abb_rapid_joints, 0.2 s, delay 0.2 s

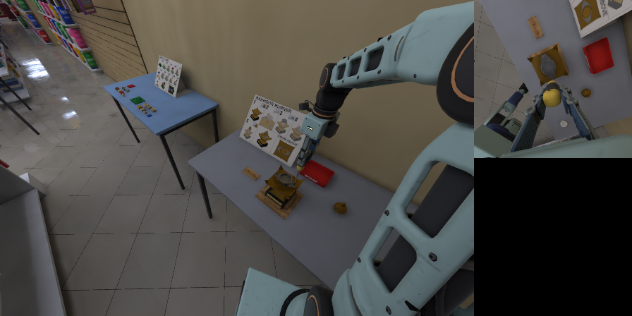R joints 0 16 11 102 -4 63 134, 481 68 313, -1 -1 -100, 84 -54 0, 31. Torso joints 412. Base. Camera -4 162 750, 66 23 -72, 34 -94 0
MoveAbsJ [0.2,16.2,10.8,101.5,-3.8,63.0,134.3], vmax, fine, tool0;
g_MoveTo 30.5;
Set_torso [412.3];
Set_base [0.0,0.0,0.0];

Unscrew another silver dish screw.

MoveAbsJ [4.2,16.9,15.7,102.0,-5.4,62.2,99.3], vmax, fine, tool0;
g_MoveTo 21.3;
